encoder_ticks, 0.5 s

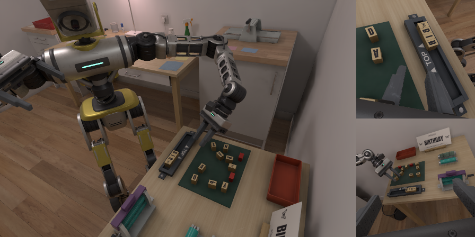R joints 63 60 -13 142 -82 76 36, 330 -122 362, 53 71 -46, 74 -66 -15, 110. L joints 65 75 -77 98 -56 64 -76, 420 274 69, 6 -68 -73, -100 -9 0, 31. Torso joints 378. Base. Camera 885 39 605, -73 25 -64, 39 92 -8
2766,2733,1895,3662,1111,2909,2459,110,2789,2901,1173,3159,1414,2779,1184,31,378,0,0,2048

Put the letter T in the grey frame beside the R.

2767,2733,1895,3662,1111,2909,2459,110,2835,2771,1148,2852,1424,3068,851,31,378,0,0,2048
